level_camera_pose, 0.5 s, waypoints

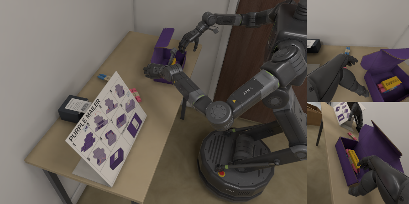R 230 883 1320, -13 99 -4, -88 -13 -46, 76, tips 15 1 125, 21 92 125, 4 92 126, -13 93 121, -27 94 108. L 32 826 1053, 18 68 71, 97 1 -25, 96, tips 15 9 124, 21 -102 125, 4 -102 125, -12 -102 122, -28 -102 104. Base. Camera 1769, 1 71 70, 100 -1 0
R558721580487599496412487454076t500500500i500500500m500500500r500500500l500500500 L508706513518568571597501475096t500500500i500500500m500500500r500500500l500500500 B500500500

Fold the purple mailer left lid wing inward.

R562721571486599498404486474076i500499500m499500500 L506709522525564573596491475096r500501500
